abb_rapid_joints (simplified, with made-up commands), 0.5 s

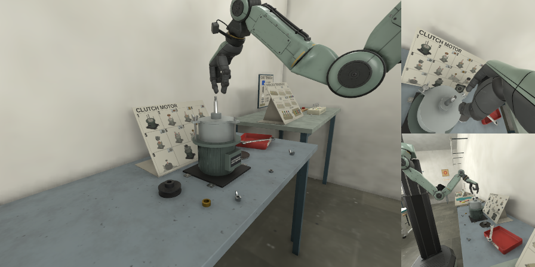R joints -78 31 103 -17 -100 21, 257 607 327, 0 0 -100, 66 75 0, 19, tips 20 29 148, 20 83 150, 8 52 90, -13 49 79. Torso joints 705. Base. Camera -434 366 337, 88 42 -24, 42 -91 -4
MoveAbsJ [-77.6,30.6,102.9,-17.2,-99.5,20.5], v10, fine, tool0;
g_MoveTo 19.1;
Set_thumb [19.7,29.3,148.4];
Set_index [20.2,83.0,150.1];
Set_middle [8.0,52.0,89.5];
Set_ring [-13.3,48.5,79.5];
Set_torso [704.8];
Set_base [0.0,0.0,0.0];

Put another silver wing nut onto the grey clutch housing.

MoveAbsJ [-56.5,23.4,103.0,8.8,-90.2,-11.5], v400, fine, tool0;
g_MoveTo 19.4;
Set_thumb [19.5,29.2,148.8];
Set_index [20.0,83.2,150.1];
Set_middle [7.9,52.0,89.7];
Set_ring [-13.3,48.5,79.6];
